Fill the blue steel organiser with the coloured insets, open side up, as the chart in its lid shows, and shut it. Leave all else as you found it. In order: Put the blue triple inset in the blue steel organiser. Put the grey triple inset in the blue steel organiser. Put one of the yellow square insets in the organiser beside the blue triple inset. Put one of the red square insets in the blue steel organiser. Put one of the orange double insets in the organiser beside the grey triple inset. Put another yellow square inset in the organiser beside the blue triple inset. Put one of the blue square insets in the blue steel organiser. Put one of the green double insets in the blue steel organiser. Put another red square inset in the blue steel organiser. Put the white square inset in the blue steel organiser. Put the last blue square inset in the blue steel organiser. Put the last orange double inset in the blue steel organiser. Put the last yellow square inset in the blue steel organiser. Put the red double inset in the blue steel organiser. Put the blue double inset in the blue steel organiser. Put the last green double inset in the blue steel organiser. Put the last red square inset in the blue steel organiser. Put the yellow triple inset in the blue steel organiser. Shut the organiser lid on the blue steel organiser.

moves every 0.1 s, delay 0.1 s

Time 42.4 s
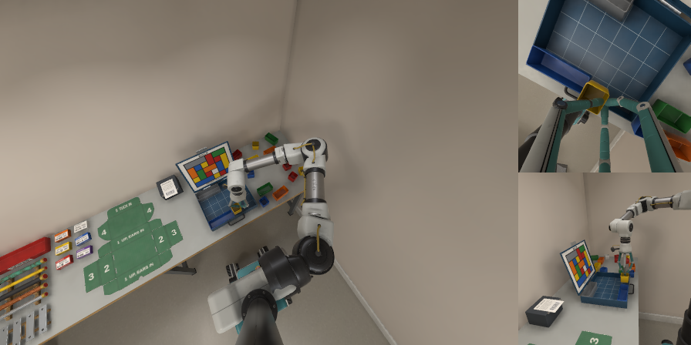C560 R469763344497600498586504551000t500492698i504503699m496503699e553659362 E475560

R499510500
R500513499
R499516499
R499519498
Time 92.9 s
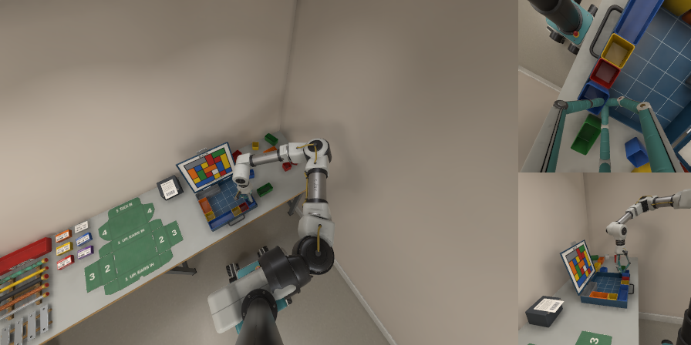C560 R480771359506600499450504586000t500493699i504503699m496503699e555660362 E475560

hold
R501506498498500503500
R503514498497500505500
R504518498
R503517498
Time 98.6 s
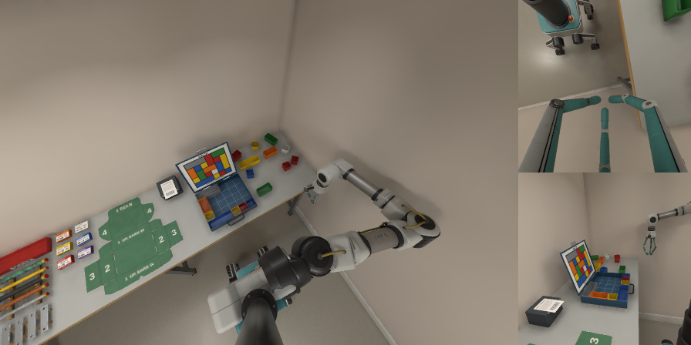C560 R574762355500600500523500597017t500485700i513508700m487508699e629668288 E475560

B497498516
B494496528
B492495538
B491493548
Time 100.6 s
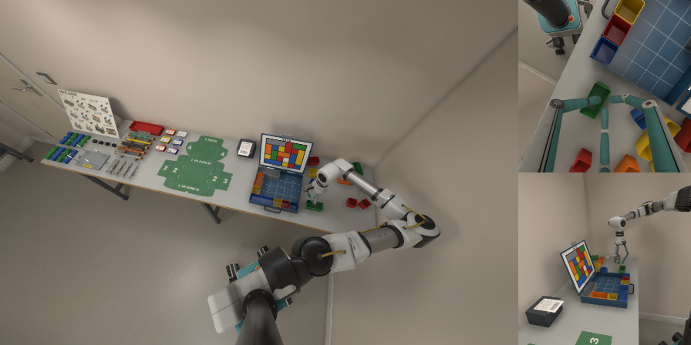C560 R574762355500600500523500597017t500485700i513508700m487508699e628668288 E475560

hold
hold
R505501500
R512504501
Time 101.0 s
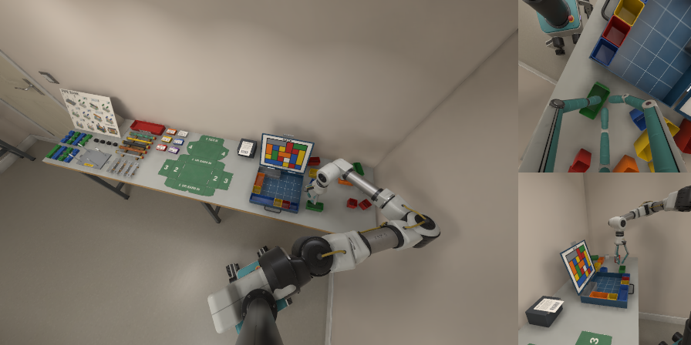C560 R574762355500600500523500597017t500485700i513508700m487508699e629668288 E475560

R520508501
R524512502500499500500
R521513501
R514513501
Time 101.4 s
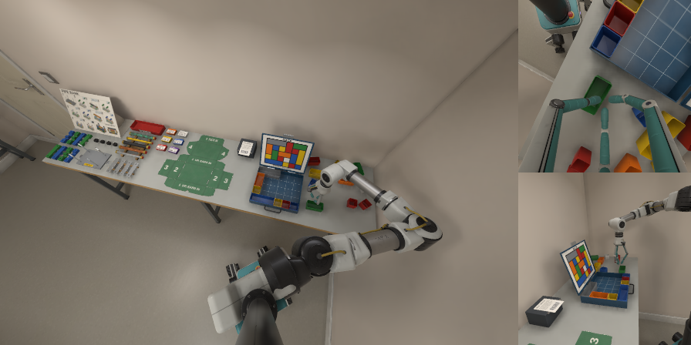C560 R580765356500600500523500597017t500485700i513508700m487508699e629668286 E475560

R507512500
R503513500e499502503
R501512499e499503503
R500511499
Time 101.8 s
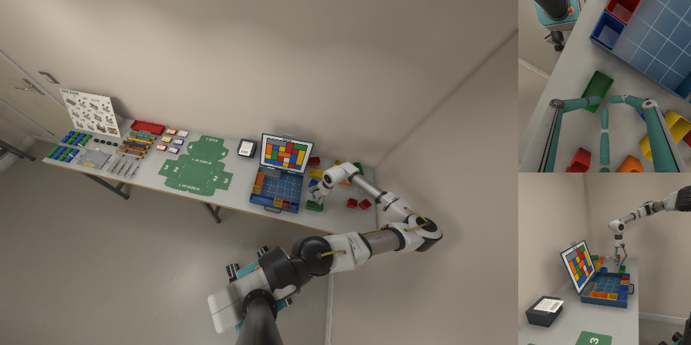C560 R583769356500600500522500598017t500485700i513508700m487508699e629668286 E475560

R499507499
hold
hold
hold
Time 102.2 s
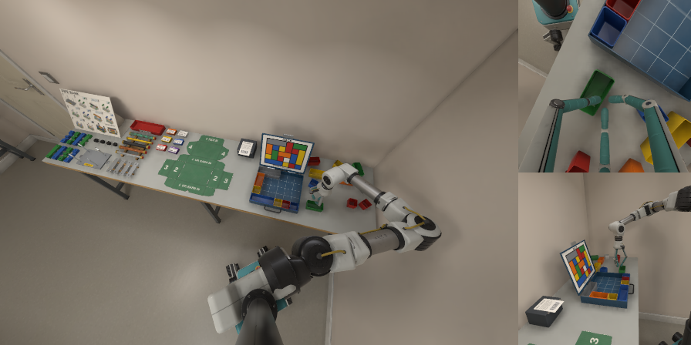C560 R583772357500600500522500598017t500485700i513508700m487508699e629668287 E475560

hold
R499503499
R499508499501501499500
R499512499
R499514499
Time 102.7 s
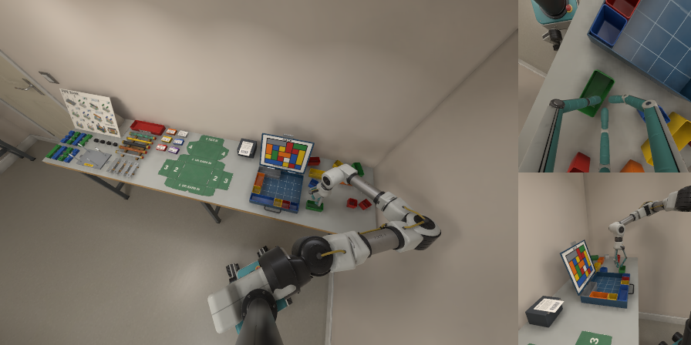C560 R583774357500600500523500597017t500485700i513508700m487508699e629668288 E475560

R499514500500500500500
R499513499
R499509499
hold
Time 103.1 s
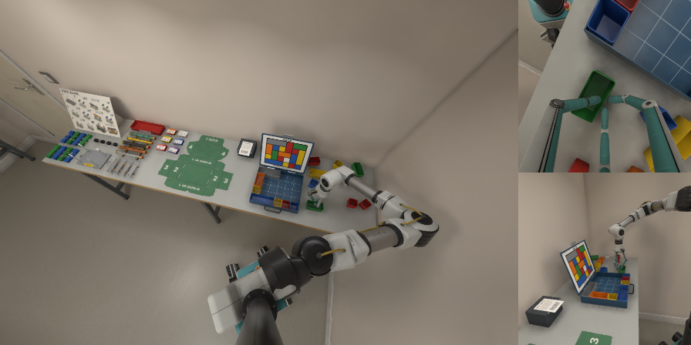C560 R583779357500600500523500597017t500485700i513508700m487508699e628667290 E475560

hold
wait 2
Rt500506500i495497500m503498501
hold
Rt500506500i495497500m504497500
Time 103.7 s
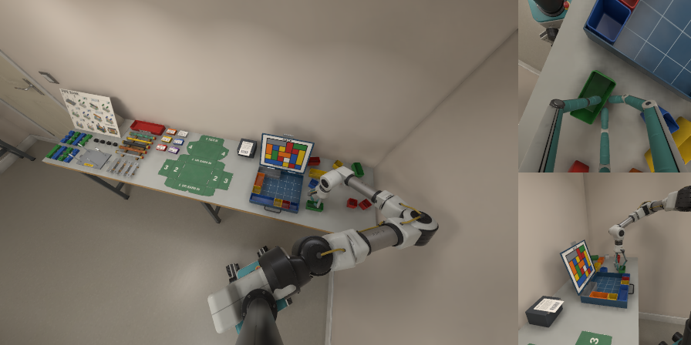C560 R583779357500600500523500597012t500489700i511506700m488507700e628667290 E475560

Rt500506500i495497500m505497500
Rt500501500i495497500m505497500
Ri499499499m505497499
Rt500503499i498498499m502498499
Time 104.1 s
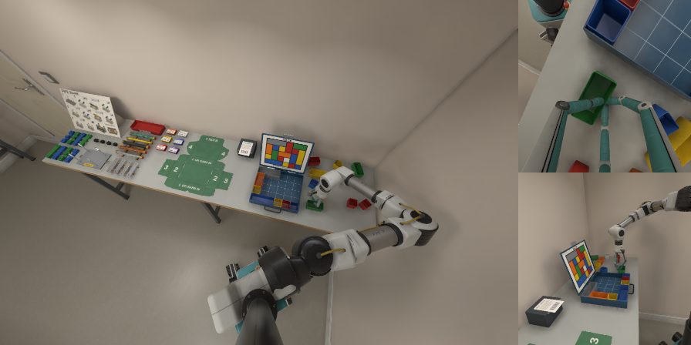C560 R583779357500600500523500597004t500492701i507505701m492505700e628667290 E475560

Rt500511496i491494496m507495496
Rt500517493i484489492m514491493
Rt500520492i479486490m520487490
R499494499
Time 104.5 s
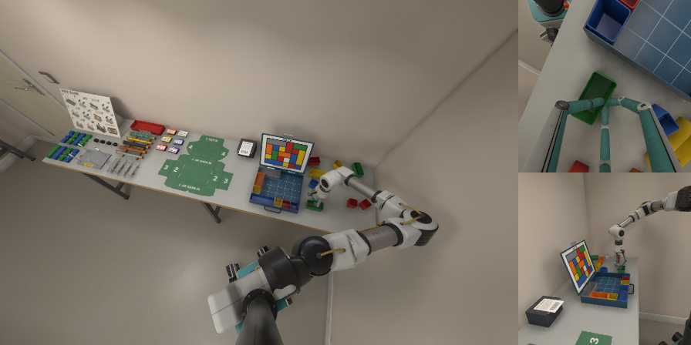C560 R583779357500600500523500597000t500494699i504505699m495505699e628667290 E475560

R499488499t500518493i481485490m519486491
R499474499i482485490m518486491e503504486
R499458498e504505480
R492450502500504500500
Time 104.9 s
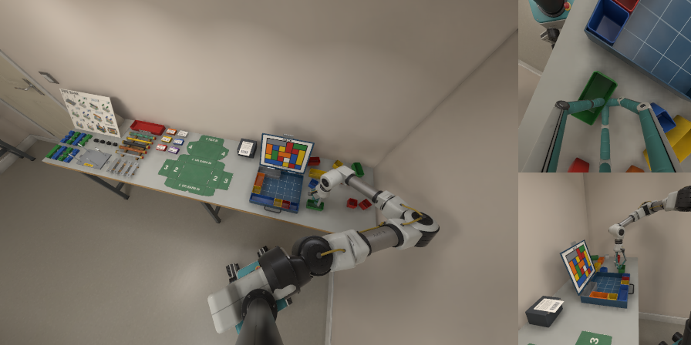C560 R583775357500600500523500597000t500494699i504504699m495504699e629668287 E475560

R481452506500512500500
R464464514499522500500
R447478522499533500500
R435489525499541501500
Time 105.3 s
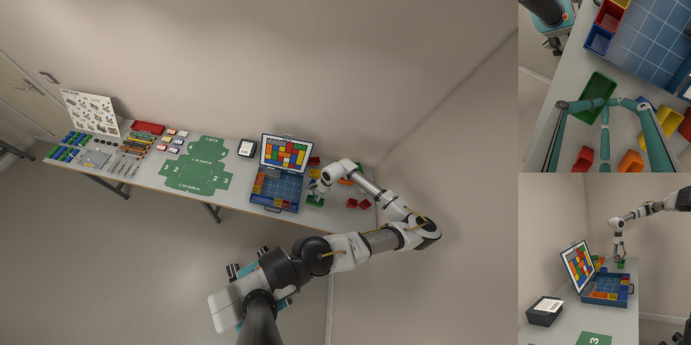C560 R576761360500600500537500593000t500494699i504504699m495504699e628667293 E475560

R429495524499546501500
R427498521499548501500i482484490
R424498518499550502500
R422498517500551502500
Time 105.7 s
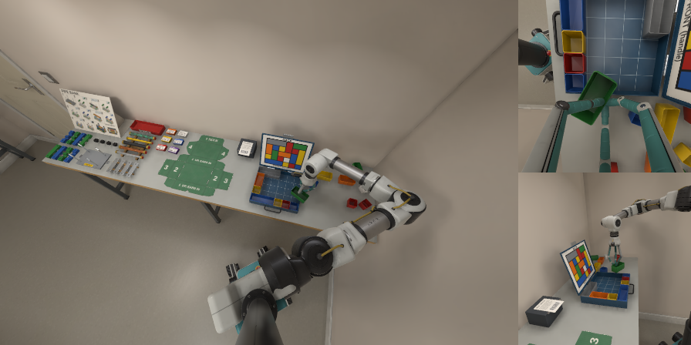C560 R557760366499600499572501569000t500494699i504504699m495504699e622663310 E475560

R420498517500552502500
R421499516500551502500i480487490m519487490
R425499514500549502500
R437500512500543502500
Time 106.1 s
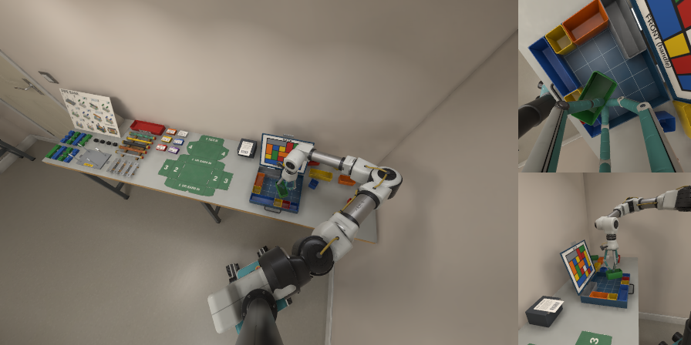C560 R530760373497600500599503514000t500494699i504504699m495504699e604659335 E475560

R453500508501534502500
R469502505501523501500
R480504502
R488507501
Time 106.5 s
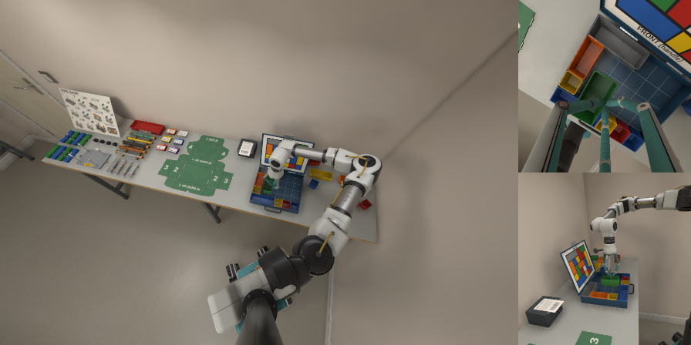C560 R516760376496600501598504480000t500494699i504504699m495504699e596659342 E475560

R493509500
R496508499
R498505499
Re498489501
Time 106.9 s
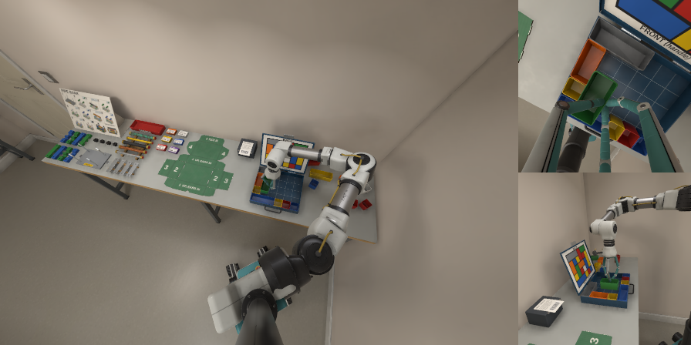C560 R513763377496600501597504475000t500494699i504504699m495504699e593660345 E475560

hold
hold
R500499498
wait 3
R499502498500499500500
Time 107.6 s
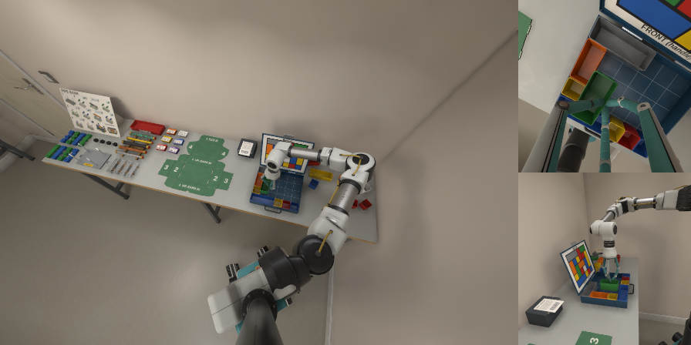C560 R513764377496600501597504475000t500494699i504504699m495504699e593660345 E475560

R499506498i481485490
R499510498
R499511498500499500500e494492505
R499513498
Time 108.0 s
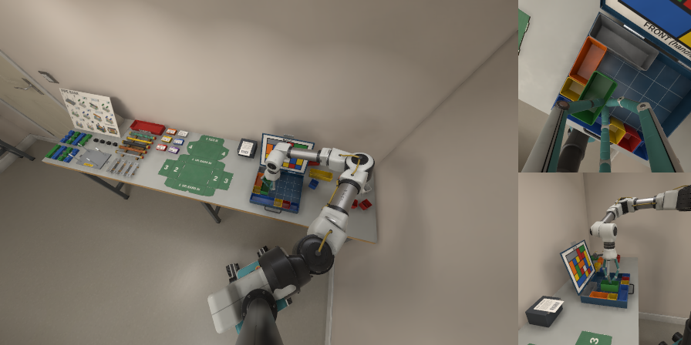C560 R513766376496600501597504476000t500494699i504504699m495504699e593661345 E475560

R499515499
R499519498
R499520498
R498520497
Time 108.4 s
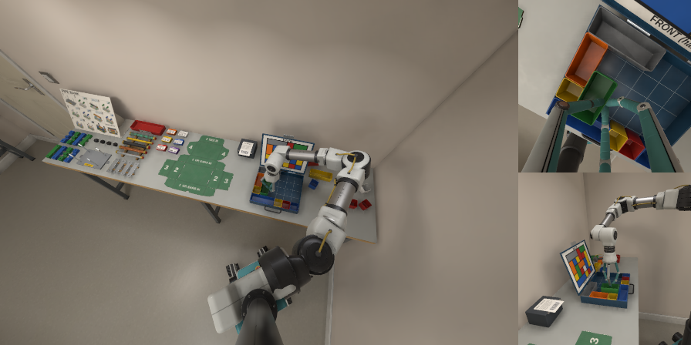C560 R513773376496600501597504477000t500494699i504504699m495504699e590661347 E475560

R497517497
R496512497
R497508497
R498504498
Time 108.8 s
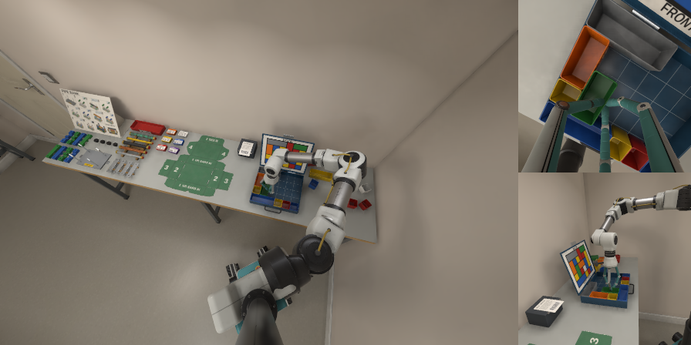C560 R512778376496600501597504477000t500494699i504504699m495504699e588663348 E475560

R499502498
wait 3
Rt500509497i490492496m510494496
Rt500499500i500500501m500500501
Ri501500500m499500500
Rt500499500i501500500m499500500
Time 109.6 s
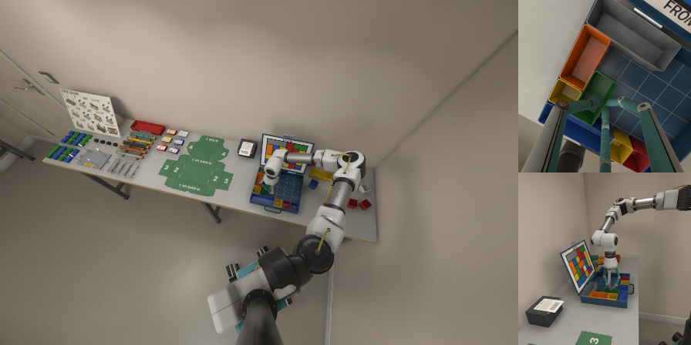C560 R512779376496600501597504477002t500492700i505505700m495505700e587663349 E475560

Rt500498500i502500499m498500499
Ri502501499m498501499
Rt500493500i508503500m493503500
Rt500494500m493502500
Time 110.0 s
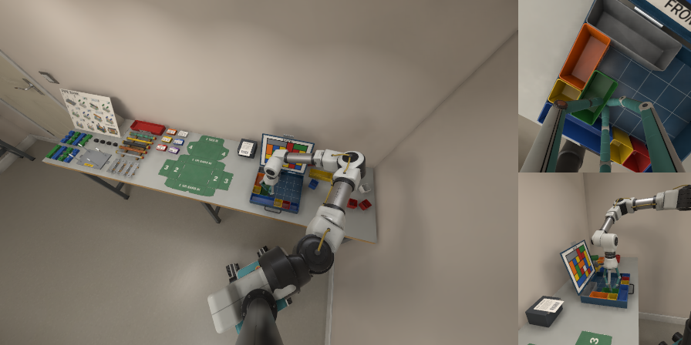C560 R512779376496600501597504477006t500490700i507506699m493506699e587663349 E475560

Rt500496500i505501500m496501500
Rm499500500
R500496498
R501492498
R501481498
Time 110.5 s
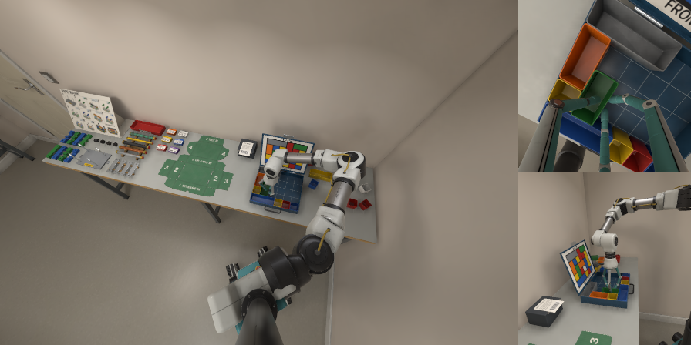C560 R512779376496600501597504477018t500485700i513508699m487508699e588663348 E475560

R501468498
R512463496
R535468492500501499500
R559478489
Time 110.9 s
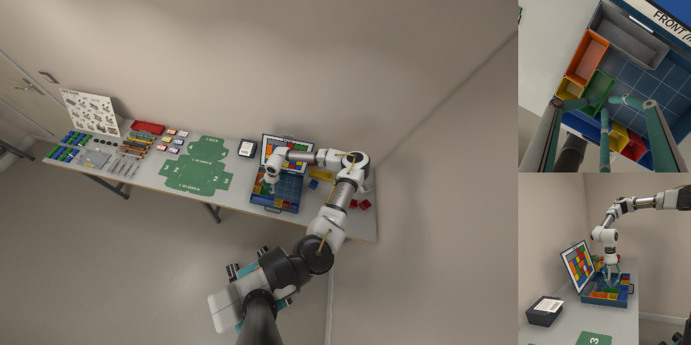C560 R513771375496600501597504477018t500485700i513508699m487508699e591661346 E475560

R575488486
R582494484500501499500
R585497483
R585498483499502499500e549512428
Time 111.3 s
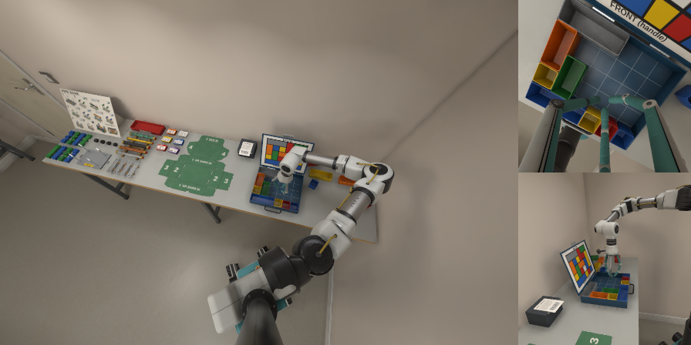C560 R534766372497600501597504476018t500485700i513508699m487508699e608661331 E475560

R586499483e543513425
R585499483500502498500e536516426
R585498484
R584499483
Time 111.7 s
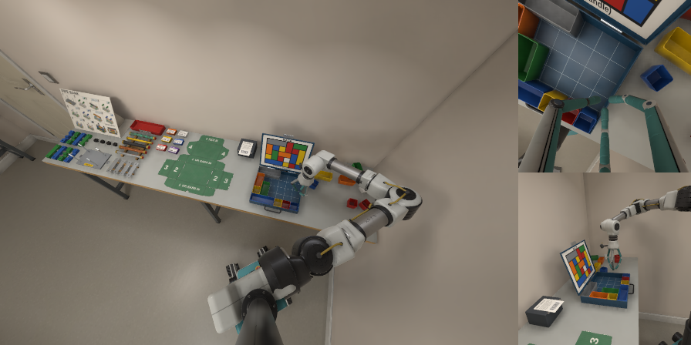C560 R564765367497600501596503474018t500485700i513508699m487508699e625665302 E475560

R585499483499501499500
R586499483499502499500e513509441
R586498483e509508447
R586498483500502498500e506507453
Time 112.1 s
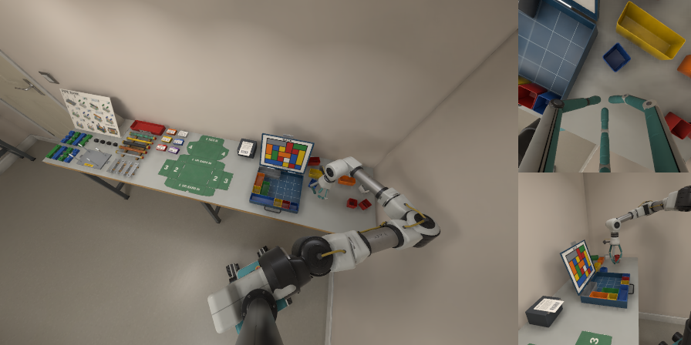C560 R592765363498600501596502472018t500485700i513508699m487508699e630668282 E475560

R586498484e503506463
R586498484500502498500e502503468
R586498484e501502477
R581499485e500503484
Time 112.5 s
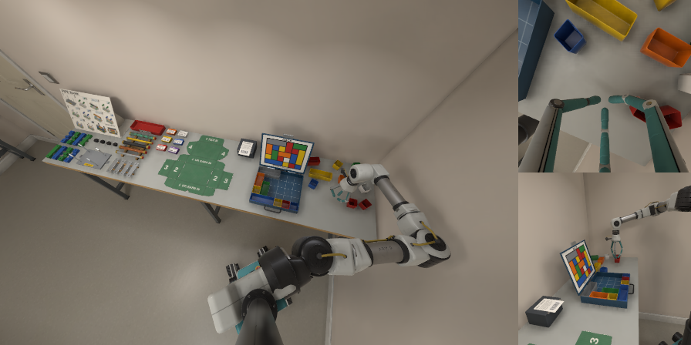C560 R619765358499600501596501471018t500485700i513508699m487508699e631669270 E475560

R572500486500501499500e500503493
R557502489e499505497
R539504492500501498500
R524507495
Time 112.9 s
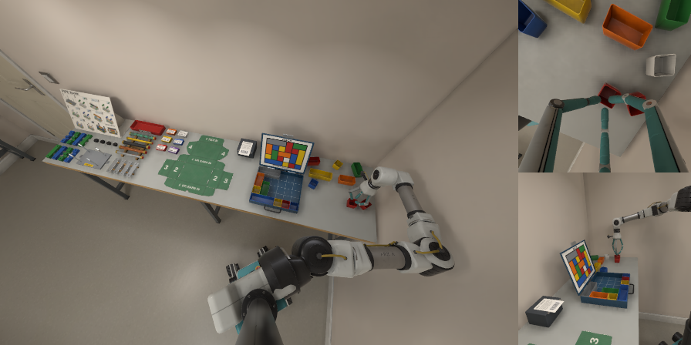C560 R642766354499600500595501470018t500485700i513508699m487508699e630671267 E475560

R513510497
R506512498
R502513499
R500511500500500500500
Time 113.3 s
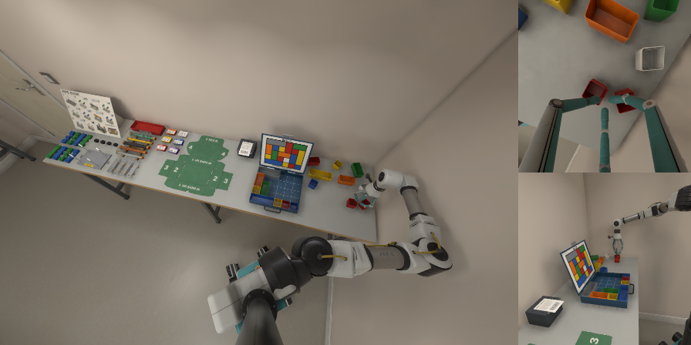C560 R647769353500600500595500469018t500485700i513508699m487508699e630671267 E475560

hold
hold
hold
hold
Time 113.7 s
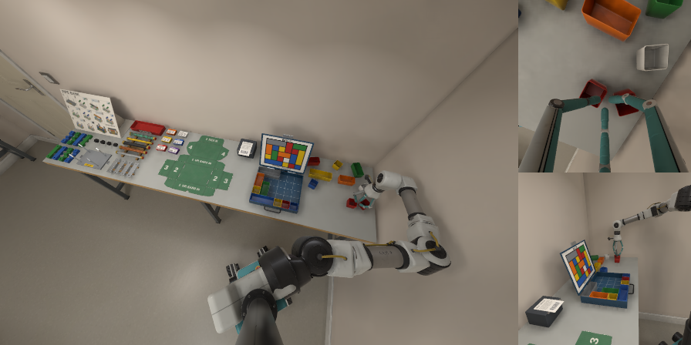C560 R647772353500600500595500469018t500485700i513508699m487508699e630672268 E475560

hold
hold
R498499500
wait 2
R498502501e500508506
R498506502500499500500e500508509
R498511502e499511508
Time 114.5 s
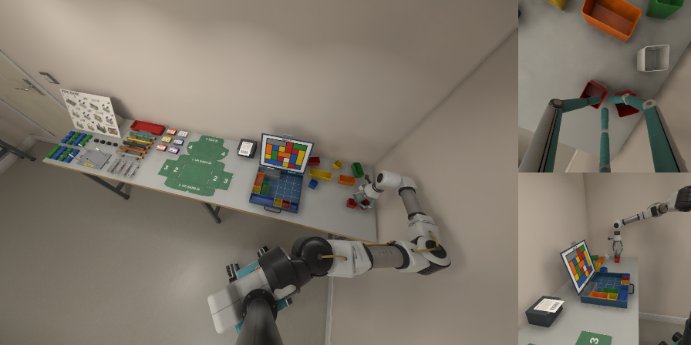C560 R647772354500600500595500469018t500485700i513508699m487508699e630672269 E475560

R498514502e499508511
R498515500
R499513499
R499508499
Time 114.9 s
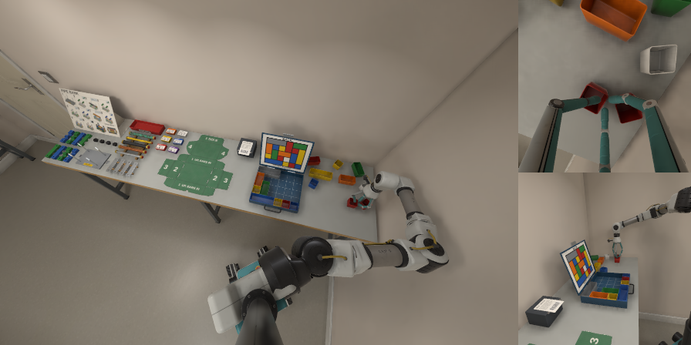C560 R647776354500600500595500470018t500485700i513508699m487508699e630673270 E475560

hold
hold
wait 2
Rt500505500i496497500m503498500
hold
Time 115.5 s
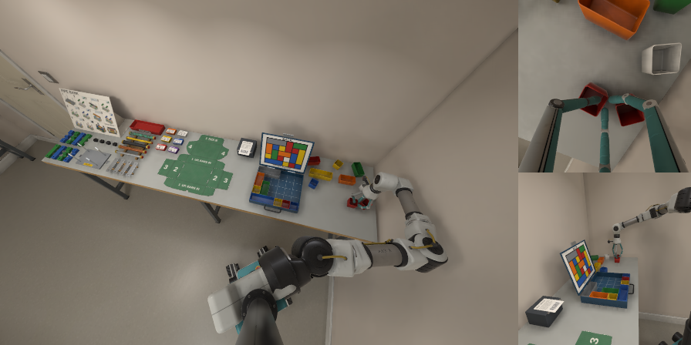C560 R647778354500600500595500470018t500485700i513508699m487508699e630673271 E475560

Rt500505500i496498500m503498500
Rt500505500i496498500m503498500
Rt500505500i496498500m503498500
Rt500501500i496497500m503498500
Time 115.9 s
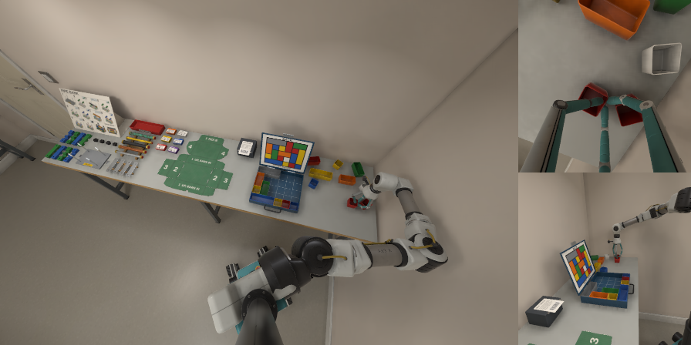C560 R647778354500600500595500470006t500491700i508505700m491506699e630673271 E475560

Ri501500500m504497500
Rm504497500
Rm504497500
Rt500504498i496497498m503497498
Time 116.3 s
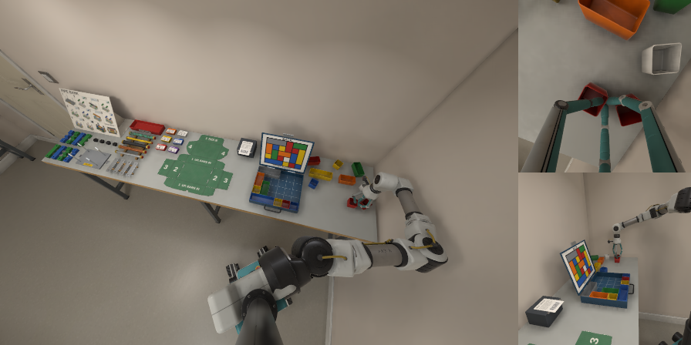C560 R647777354500600500595500470005t500491700i509505700m494504700e630673271 E475560

Rt500511496i488493495m510493495
Rt500516494i481489492m517489491
R498493500t500518493i481488491m520488490
R498483500i483488492m520487490
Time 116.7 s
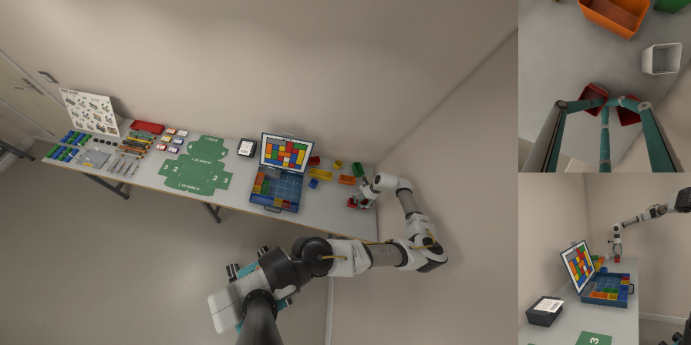C560 R647777354500600500595500470000t500493699i504504698m496504699e630673271 E475560

R498466499e501494497
R498446499m519487490e501491492
R485442501
R460456506
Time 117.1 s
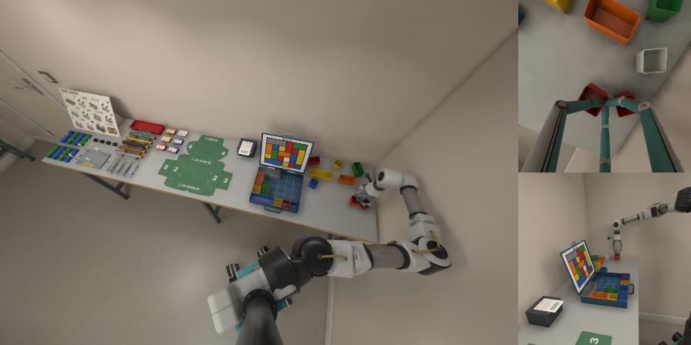C560 R646767354500600500595500470000t500493699i504504698m496504699e630671268 E475560

R436476510500499501500e501493507
R420490514e500499517
R413496514e500499522
R411497514500499501500e499498529
